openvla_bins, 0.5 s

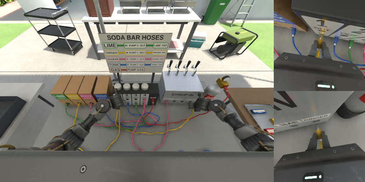R 469 131 856, 15 20 97, 99 -5 -14, 16. L -146 103 797, -13 19 97, 99 8 12, 16. Base. Head 0 54. Camera 823, 0 -58 -81

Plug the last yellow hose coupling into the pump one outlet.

129 108 142 131 128 128 1 128 109 142 130 129 127 1 128 128 128 128 128
